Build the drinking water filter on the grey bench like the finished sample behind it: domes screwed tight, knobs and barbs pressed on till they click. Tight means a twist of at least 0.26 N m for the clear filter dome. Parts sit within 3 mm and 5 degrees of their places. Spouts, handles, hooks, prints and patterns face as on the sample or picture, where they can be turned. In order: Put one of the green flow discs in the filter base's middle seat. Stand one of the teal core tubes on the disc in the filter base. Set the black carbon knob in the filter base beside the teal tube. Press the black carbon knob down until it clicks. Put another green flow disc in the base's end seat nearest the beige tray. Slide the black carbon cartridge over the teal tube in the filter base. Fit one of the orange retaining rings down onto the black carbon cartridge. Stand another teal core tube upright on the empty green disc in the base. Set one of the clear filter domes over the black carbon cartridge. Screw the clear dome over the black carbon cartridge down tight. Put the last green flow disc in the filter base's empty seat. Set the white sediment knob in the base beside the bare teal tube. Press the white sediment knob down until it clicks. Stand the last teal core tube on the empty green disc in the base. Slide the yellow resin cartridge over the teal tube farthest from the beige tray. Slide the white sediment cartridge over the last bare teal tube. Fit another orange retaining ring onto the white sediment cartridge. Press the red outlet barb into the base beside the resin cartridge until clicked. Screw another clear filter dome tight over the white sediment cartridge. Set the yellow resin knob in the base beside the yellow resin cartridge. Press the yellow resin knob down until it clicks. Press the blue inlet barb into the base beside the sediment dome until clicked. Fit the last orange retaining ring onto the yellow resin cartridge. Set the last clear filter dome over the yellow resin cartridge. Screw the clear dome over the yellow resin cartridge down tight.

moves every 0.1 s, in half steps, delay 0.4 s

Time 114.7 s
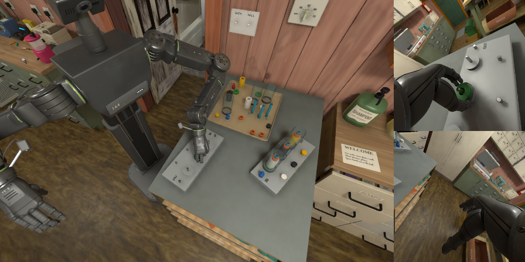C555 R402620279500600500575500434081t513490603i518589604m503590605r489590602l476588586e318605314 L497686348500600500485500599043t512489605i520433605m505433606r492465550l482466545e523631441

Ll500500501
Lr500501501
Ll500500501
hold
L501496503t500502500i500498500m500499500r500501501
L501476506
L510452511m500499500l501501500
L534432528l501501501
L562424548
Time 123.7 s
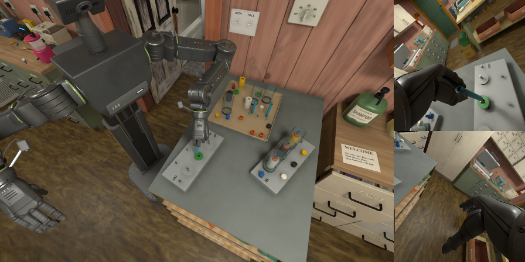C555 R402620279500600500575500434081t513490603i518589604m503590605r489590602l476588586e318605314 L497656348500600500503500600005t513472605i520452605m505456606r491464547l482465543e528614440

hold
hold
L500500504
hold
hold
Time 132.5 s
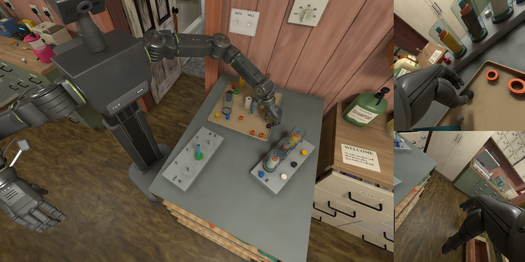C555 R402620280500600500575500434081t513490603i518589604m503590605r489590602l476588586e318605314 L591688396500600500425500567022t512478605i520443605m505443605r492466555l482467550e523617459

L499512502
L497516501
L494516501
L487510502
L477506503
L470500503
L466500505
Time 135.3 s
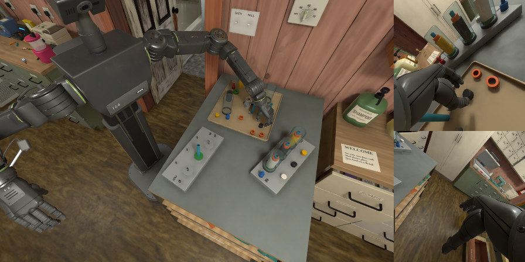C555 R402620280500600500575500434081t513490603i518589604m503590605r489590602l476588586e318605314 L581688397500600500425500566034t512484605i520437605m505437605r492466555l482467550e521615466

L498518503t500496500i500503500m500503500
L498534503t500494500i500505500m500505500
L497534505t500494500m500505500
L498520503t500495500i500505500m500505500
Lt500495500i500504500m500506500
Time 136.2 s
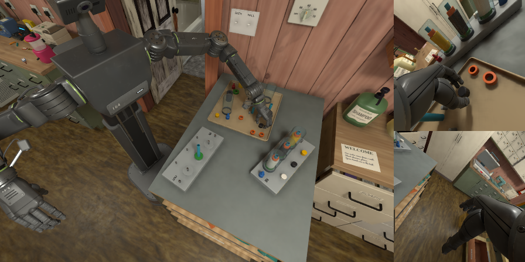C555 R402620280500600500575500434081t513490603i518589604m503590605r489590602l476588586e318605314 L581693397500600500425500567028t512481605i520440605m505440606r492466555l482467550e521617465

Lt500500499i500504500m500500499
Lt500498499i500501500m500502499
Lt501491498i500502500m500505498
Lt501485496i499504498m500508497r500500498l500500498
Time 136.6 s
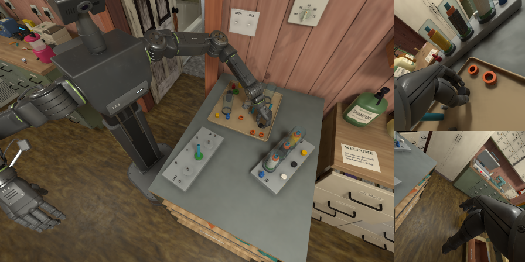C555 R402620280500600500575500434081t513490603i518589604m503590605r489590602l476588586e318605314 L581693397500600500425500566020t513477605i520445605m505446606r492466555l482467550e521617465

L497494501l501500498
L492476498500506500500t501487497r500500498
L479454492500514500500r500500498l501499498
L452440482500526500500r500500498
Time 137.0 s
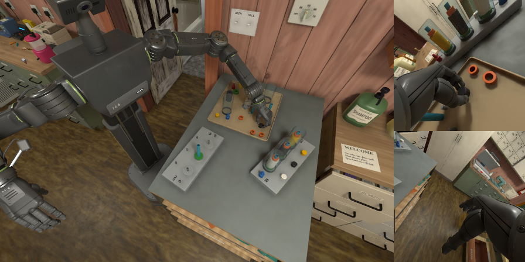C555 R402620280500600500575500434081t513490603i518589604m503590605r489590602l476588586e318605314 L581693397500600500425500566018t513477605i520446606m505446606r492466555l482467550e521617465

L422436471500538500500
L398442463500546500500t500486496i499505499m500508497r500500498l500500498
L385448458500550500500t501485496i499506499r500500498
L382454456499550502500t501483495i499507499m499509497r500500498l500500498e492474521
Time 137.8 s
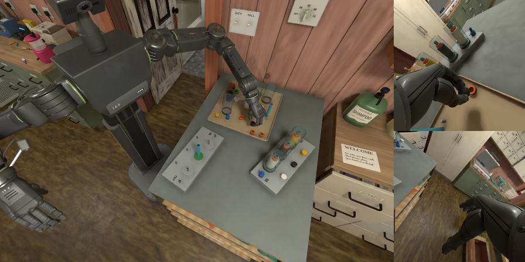C555 R402620280500600500575500434081t513490603i518589604m503590605r489590602l476588586e318605314 L564680390501600500447500585017t513476605i520446605m506446606r492466550l482466545e519611471

L378458454501550503500
L378458454501550503500t500484495r500499499l500500499
L378458454501550503500
L377460455500550500500
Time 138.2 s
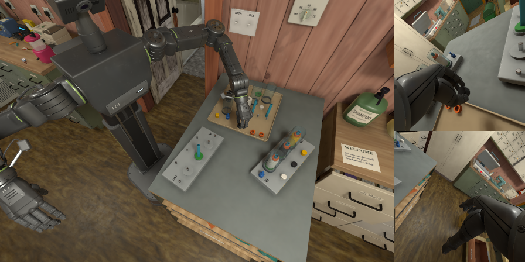C555 R402620280500600500575500434081t513490603i518589604m503590605r489590602l476588586e318605314 L546673383501600500472500596017t513476605i520446605m505446606r492465548l482466543e518608473

L377462455500552500500
L377468455500552500500
L376474454499550502500e527512441
L376484454499550502500e528514428
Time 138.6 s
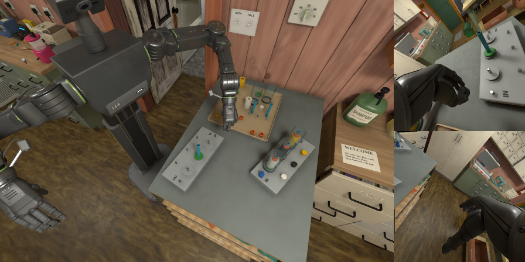C555 R402620279500600500575500434081t513490603i518589604m503590605r489590602l476588586e318605314 L527666375500600500499500600017t513476605i520446605m505446606r492464547l482465543e519608471

L378496454499550502500
L382518456499550502500
L390542461499550502500t500486496i500506499m500508497
L413570470499548502500t500484495i499506498m500509497
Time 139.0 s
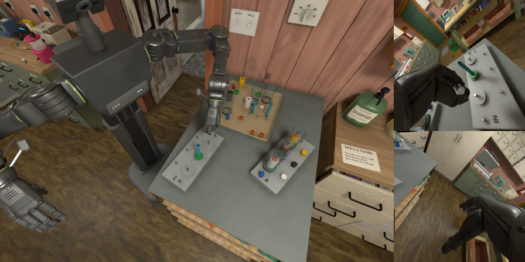C555 R402620279500600500575500434081t513490603i518589604m503590605r489590602l476588586e318605314 L507661368501600500527500596017t513476605i520446605m505446606r492464547l482465543e522610464

L440588480500544500500i499507498
L466588491500530500500m500510496
L483576497500518500500t501484495
L494548501
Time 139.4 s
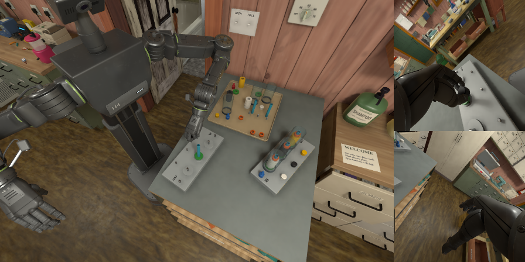C555 R402620279500600500575500434081t513490603i518589604m503590605r489590602l476588586e318605314 L489665360500600500552500585017t513476605i520446605m505446606r492464547l482465543e526615451

L496524502t501486496i499506498m500509496
Lt501489497i499505499m500508497
hold
L501500503t501488497
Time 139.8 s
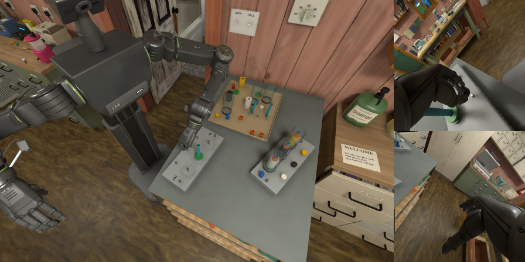C555 R402620279500600500575500434081t513490603i518589604m503590605r489590602l476588586e318605314 L483678358500600500566500575017t512475605i520446605m505446606r492464547l482465543e526622443

Lm500507497
hold
hold
hold
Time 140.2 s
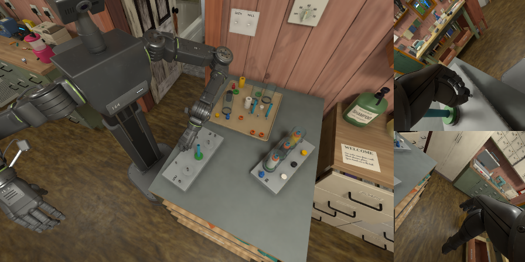C555 R402620279500600500575500434081t513490603i518589604m503590605r489590602l476588586e318605314 L483680358500600500566500575017t512476605i520446605m505446606r492464547l482465543e525624442

hold
hold
L500500504
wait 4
L501504503
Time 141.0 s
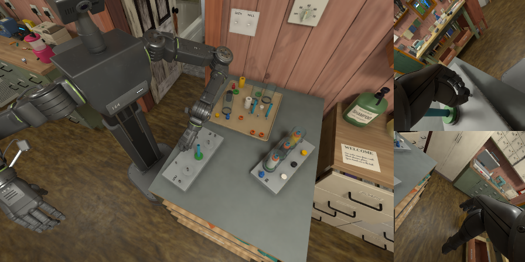C555 R402620279500600500575500434081t513490603i518589604m503590605r489590602l476588586e318605314 L483680358500600500566500575017t512476605i520446605m505446606r492464547l482465543e525624442

L501512503
L501518503
L499522502
L499516502
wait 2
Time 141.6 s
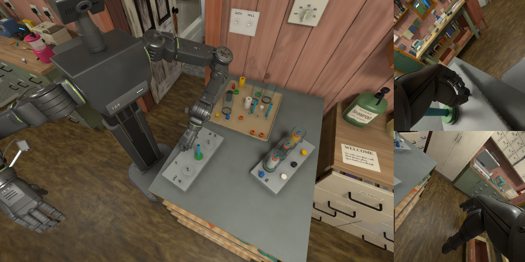C555 R402620279500600500575500434081t513490603i518589604m503590605r489590602l476588586e318605314 L483681358500600500566500575017t512476605i520446605m505446606r492464547l482465543e525624443

hold
hold
L499506502t502481494i499508497m500510496l500500501
L499512502t504473489i499512495m499514494
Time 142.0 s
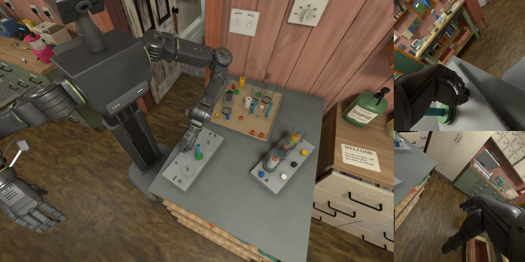C555 R402620279500600500575500434081t513490603i518589604m503590605r489590602l476588586e318605314 L483684358500600500566500575017t512476605i520446605m505446606r492464547l482465543e525625442

L499516502
L501516503t504473489i498512496m499514494e500500496
L501516503l501500499
L501518503t502472488i497513496m500514494
Lt502469486i498515495m500516493
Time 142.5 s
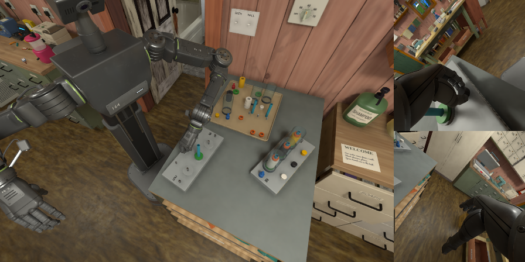C555 R402620279500600500575500434081t513490603i518589604m503590605r489590602l476588586e318605314 L483685358500600500566500575016t513475605i520447605m505447606r492464547l481465543e525626442

L502514501t503467483i497517493m501517491
Lt503466483i497517493m501517492
Lm500517491
hold
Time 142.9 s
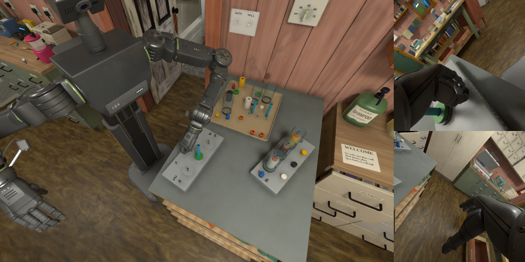C555 R402620280500600500575500434081t513490603i518589604m503590605r489590602l476588586e318605314 L483688359500600500566500575014t514474604i520447605m503448605r492464547l482465543e525626442

hold
L500502504t501481493i498509497m499510496
L500500504t500499500i499500500m497503499
Lt500501500i499499500m497501500
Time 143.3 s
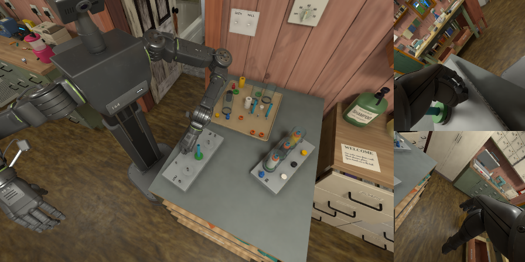C555 R402620279500600500575500434081t513490603i518589604m503590605r489590602l476588586e318605314 L483688358500600500566500575013t514474604i521447605m504448605r492464547l482465542e524626442

L499498502t500501500i499498500m499499500
L499484502t500501500i499498500m499498500
L497470501t500502500i500497500m499497500
L496462502t500506499i500494500m500493499r500500502l500501501
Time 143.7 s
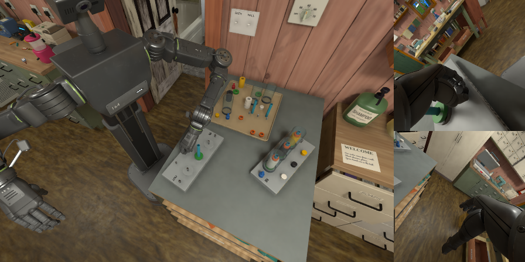C555 R402620279500600500575500434081t513490603i518589604m503590605r489590602l476588586e318605314 L483688358500600500566500575016t514475605i521446605m504448606r492464547l482465542e524626442

L496462502t499505499i500494500m501494499r500501503l500501504
L498474503t499503500i499497500m502496500r500502506
L499486502t499500500i499501500l500501505
Lm501500500r500500503
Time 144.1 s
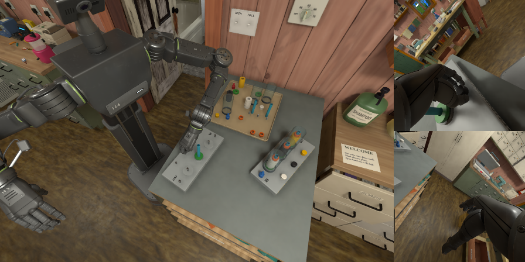C555 R402620279500600500575500434081t513490603i518589604m503590605r489590602l476588586e318605314 L483685358500600500566500575021t514478605i521443605m503445606r492464547l482465542e525625442

Lr500500502l500501503
Lr500500502
hold
Lt500496500i500504500m500504500r500500501
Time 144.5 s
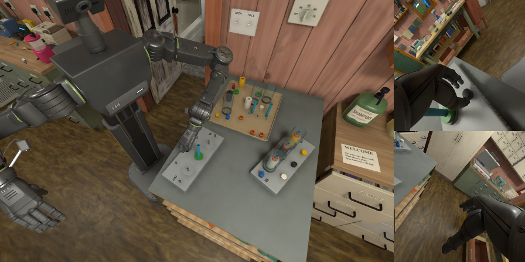C555 R402620279500600500575500434081t513490603i518589604m503590605r489590602l476588586e318605314 L483681358500600500566500575029t513481604i520440605m505440605r492466553l482467548e525624442

hold
Lt500496500i500504500m500504500
Lt500497500i500504500m500504500
Lt500497500i500504500m500504500
Lt500497500i500504500m500504500
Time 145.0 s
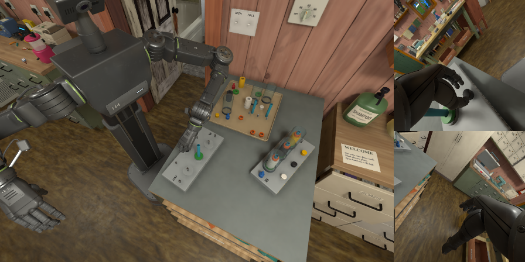C555 R402620279500600500575500434081t513490603i518589604m503590605r489590602l476588586e318605314 L483681358500600500566500575024t513479604i520442605m505442605r492466555l482468550e525624442

Lt500497500i500504500m500504500
Lt500497500i500504500m500504500
Lt499497500i500504500m500504500
Lt499496500i500505500m500505500
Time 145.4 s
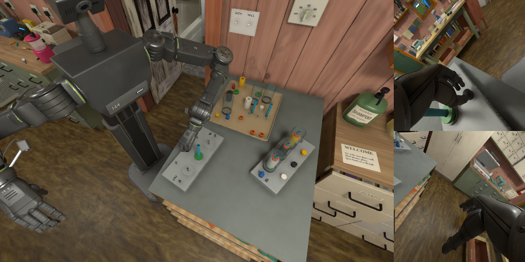C555 R402620279500600500575500434081t513490603i518589604m503590605r489590602l476588586e318605314 L483681358500600500566500575016t513475604i520447605m505447605r492466555l482468550e525624442

Lt500496500i500505500m500505500
Lt500496500i500505500m500505500
Lt500496500i500504500m500504500
Lt500496500
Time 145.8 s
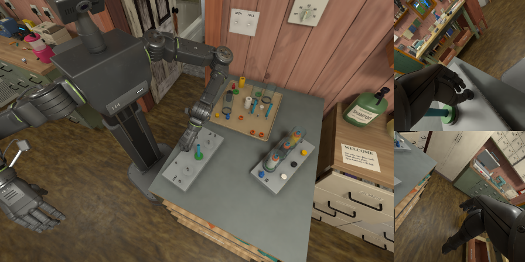C555 R402620279500600500575500434081t513490603i518589604m503590605r489590602l476588586e318605314 L483681358500600500566500575007t513472604i520452605m505452605r492466555l482468550e525624442

L501504503t500496500
L501512503t500498499i499502499
L501518503t501494497i499504498m500504498r500500499l501499499
L501522503t501489496i498506498m500506497r500500497l501499498
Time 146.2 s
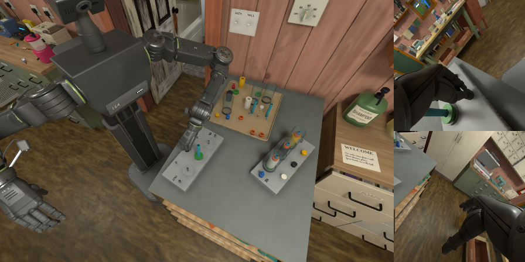C555 R402620279500600500575500434081t513490603i518589604m503590605r489590602l476588586e318605314 L483681358500600500566500575000t513467604i520457606m505457605r492466555l482468550e525624442

L502518504t500496499i500502499m500502499
Ll500500498
Lt501493498i499503499m499503499r500500498l500500498
L502512501t501489496i498504498m500505498r500500498
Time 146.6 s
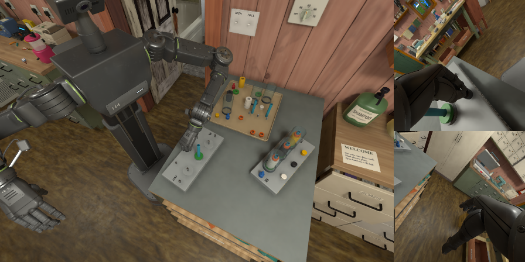C555 R402620279500600500575500434081t513490603i518589604m503590605r489590602l476588586e318605314 L483683358500600500566500575000t513465604i520459605m505459605r492466555l482467549e525624442

Lr500500498l500500498
Lr500500498
Lr500500498l500499498
L502516504r500499498
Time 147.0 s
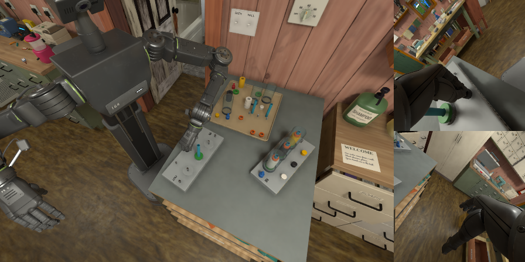C555 R402620280500600500575500434081t513490603i518589604m503590605r489590602l476588586e318605314 L483684358500600500566500575000t512465604i520460605m505459605r492466552l482467547e525625442

L502518504
L504520505l500499499
Lr499499499
hold
L502518504
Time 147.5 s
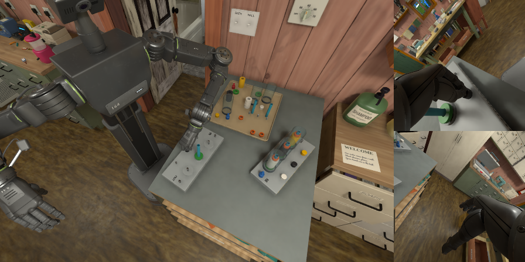C555 R402620280500600500575500434081t513490603i518589604m503590605r489590602l476588586e318605314 L483684358500600500566500575000t513465604i519459605m506460604r492466549l482466544e525625442

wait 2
L501508503t501490496i499505498m499503498r500499499
L501498503t500500499i501496501m500496500r500500501l500501501
L501478503t500518502i503480502m500480502r501503503l501502504
L504454509500498500500t500530501i503469501m501472501r500503506l500501504
L515424526500496500500t500528501i501473500m499476501r500501506l500501503
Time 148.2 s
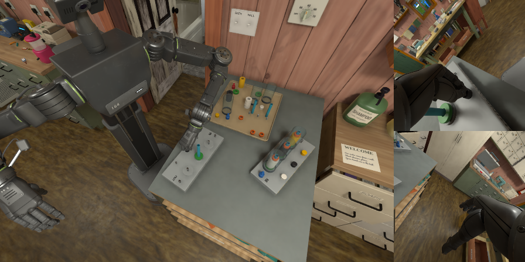C555 R402620280500600500575500434081t513490603i518589604m503590605r489590602l476588586e318605314 L483684358500600500566500575000t513464604i519459605m506460605r491465548l482465543e525625442

L527406547500492500500i498483498m499482499
L545410572500492500500r500499503l500500501
L558424592500490500500l501500501
L571444607500492500500l501500501
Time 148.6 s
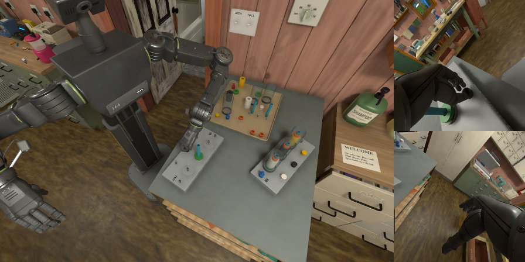C555 R402620279500600500575500434081t513490603i518589604m503590605r489590602l476588586e318605314 L484681358500600500566500575023t513478605i522442607m506443606r492467551l482467546e525624443

L577460615500490500500l500500501
L579472619500490500500l500500502
L579482619500490500500
L579488619502490501500
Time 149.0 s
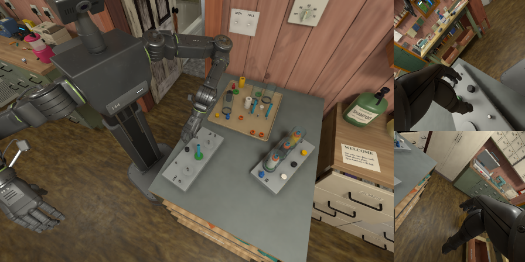C555 R402620279500600500575500434081t513490603i518589604m503590605r489590602l476588586e318605314 L489667368500600500563500578057t513495605i520425605m506426605r492466555l482467548e525615455

L581492620502492501500
L581494620502492501500
L582494623500490500500e433462567
L582494623500490500500
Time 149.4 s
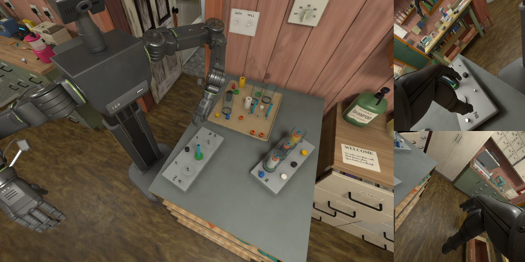C555 R402620280500600500575500434081t513490603i518589604m503590605r489590602l476588586e318605314 L502662386500600499558500581058t513496605i520425605m506425605r492466556l482467550e516605476

L580494622501490498500
L580496622501490498500
L581498620503490499500
L581500620502490501500
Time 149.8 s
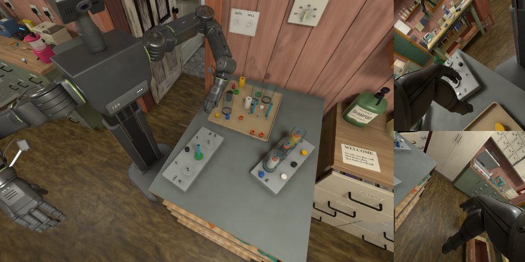C555 R402620280500600500575500434081t513490603i518589604m503590605r489590602l476588586e318605314 L515661405500600500555500584058t513496605i520425605m506425605r492466556l482467550e505597489

L581504620502490501500
L581510620501490498500
L581518620501490498500
L578530618501492498500
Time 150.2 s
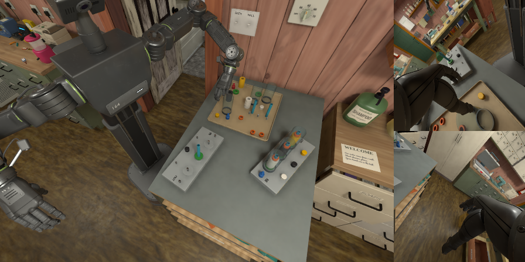C555 R402620280500600500575500434081t513490603i518589604m503590605r489590602l476588586e318605314 L528660424500600499550501587058t513496605i520425605m506425605r492466556l482467550e496594496

L575544614503492499500
L568564603503490499500
L559584590503490499500
L544604567503490499500
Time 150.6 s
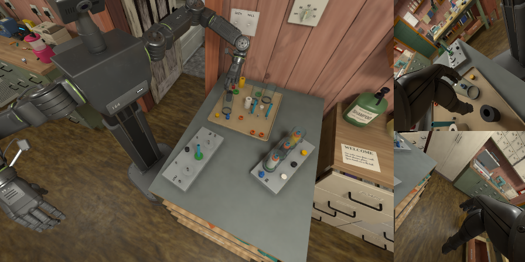C555 R402620280500600500575500434081t513490603i518589604m503590605r489590602l476588586e318605314 L541661443500600499545501589058t513496605i520425605m506425605r492466556l482467550e494593497

L529614544
L516606524
L506586513502498497500
L501554506
